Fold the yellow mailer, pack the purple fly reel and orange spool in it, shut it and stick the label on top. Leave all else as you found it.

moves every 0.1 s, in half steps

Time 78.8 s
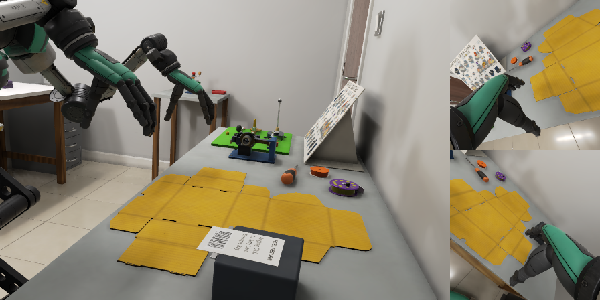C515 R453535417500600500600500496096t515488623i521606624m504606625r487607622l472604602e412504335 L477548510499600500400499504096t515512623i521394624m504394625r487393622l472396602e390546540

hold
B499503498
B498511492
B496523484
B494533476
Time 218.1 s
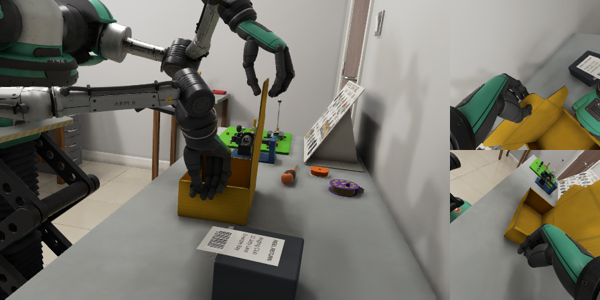C515 R490566420498600493527507596000t513556615i523547624m503551625r488551622l472553609e412519365 L520517437504600499409504542018t516467623i521435625m504432625r488432622l473430609e471507520

Ri501504501 L500500500500500500500
R500498500t496487506i502503500
R501488502500498500500t496484506i502506501m500503500r499503500l500502500 L501500507500498500500
R503476503503496500500t496478506i502512502m500508500r499507500l499506501 L502498514
R504470507504494499500t495475506i502515502m499510501r500508500l499508500 L501498520500496500500
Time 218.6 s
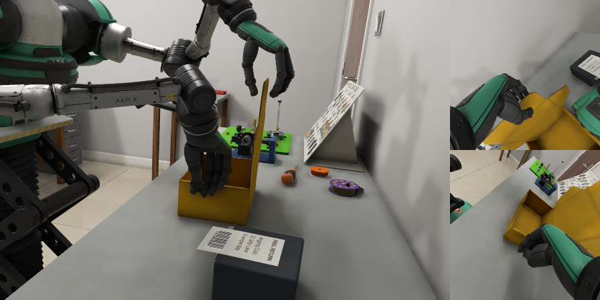C515 R490563420498600494526506596000t514553617i524551624m503551625r487554622l472555609e412518365 L521517438504600499409504541026t515474624i521433625m504433625r488432622l473430609e471507521

R505472509504494499500t495479506i501510502m500507501r500505500l500505500 L500500518500496500500
R506476513504494499500t499488502i500508500m501507500r500507500l500507500 L501500517500496500500
R507482520504494499500t501495501i499504500r500505500l501505500 L501500517500496500500
R510486528504494499500t503495501i499505500m501506500r500506500l500506500 L501500517499496498500
R512492532503494500500t503498501i498503500 L501500520499496498500
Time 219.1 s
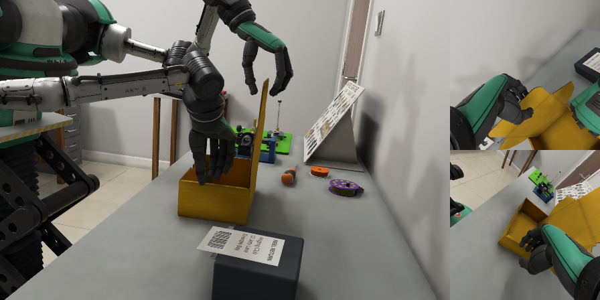C515 R492558425499600498520502598020t510528624i524564626m503563626r487563622l473565609e415518368 L521517443505600499407505537026t515474624i521433625m504433625r488432622l473430609e471509525

R512502532503494500500t502497501i498503500m500504500r500504500l500504500 L501498520500496500500
R509512526504496499500t502498500 L501498517500496500500
R507526518504498499500i499502500l500503500 L501500517500496500500
R505538509504498499500r500501500 L501500517502496499500
R503548503504498499500t501500500i499500500l500501500 L501498517500496500500
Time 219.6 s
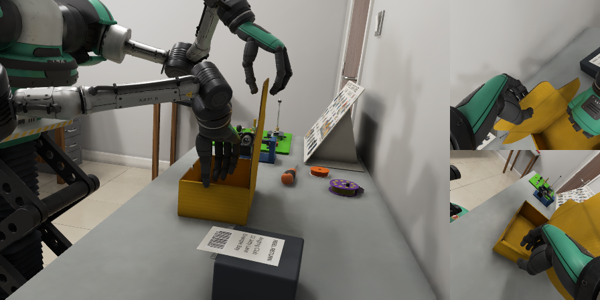C515 R495562431500600502517499599027t513525624i522568626m503567626r487567622l472570609e419521372 L522517448505600499406505534026t515474624i521433625m504433625r488432622l473430609e471510528

R500550500503500497500 L501500517500496500500
R500532500e494508500
Rt501501501m501500500e497498497 L498500504
hold
Rt501501500
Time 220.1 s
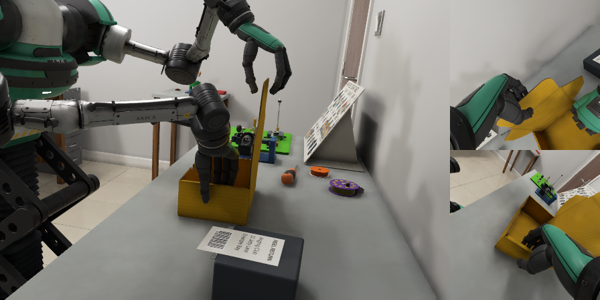C515 R495569431501600503517497599026t514526625i521568626m504567626r487568622l473570609e418523372 L522517450505600499405505532026t515474624i521433625m504433625r488432622l473430609e471510530

hold
hold
R498498501 L499498498
R497496500 L497496500
R497496500
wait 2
Rt500501500i500497499m500497499r500498500l500498500 Lt500498500i500501500m500501500r500502500l499502500
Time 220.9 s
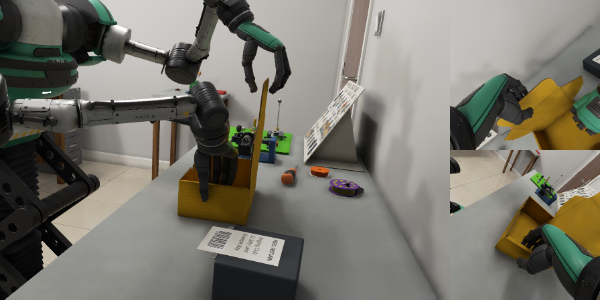C515 R495569431501600503517497599025t515527624i521567626m504567626r487568622l473570609e417523372 L521516450505600499406505532026t515474624i521433625m504433625r488432622l473430609e471510530

R500500500t500504500i500493499m500494499r500495500l500495500 L498500501500500497500t500495500i500504500m500505500r500505500l499505500
R500504500r500495500 L491500502498500486500r500505500l500505500
R498506501t500504500m500496500r500495500l500495500 L483502504494500471500t500496500i500504500m500505500r500505500l500506500
Rt500504500i500497500m500496500r500495500l500495500 L477502504493500464500t500496500i500504500m500505500r500505500l500506500
Rt500504500i500497500m500496500r500495500l500495500 L475502505495500463500i500504500m500505500r500505500l500506500
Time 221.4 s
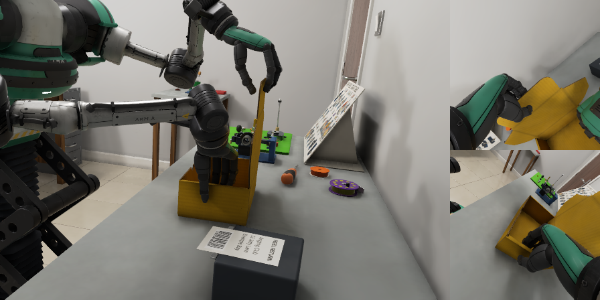C515 R494570431501600503517497599013t515532624i521560625m504560625r487560622l473563609e417523372 L519517451526596496409526532013t515468624i521438625m504440625r488439622l472438609e469514535

R500500500t500504500i500497500m500496500r500495500l500495500 L477502504495500463500t500496500i500505500m500505500r500506500l500506500
Rt500504500i500496500m500496500r500494500l500495500 L477504504493500464500t500496500i500505500m500505500r500506500l500506500e489516536
Rt500504500m500496500r500494500l500495500 L477504504493500464500t500496500i500505500m500505500r500506500l500506500
Rt500499500i500496500m500501500r500500499l500495500 L478504505493500464500t500496500i500506500m500505500r500505500
Rt500505499i499499500m500499500r501497499 L480508504494500468500t500496500i500506500m500504500
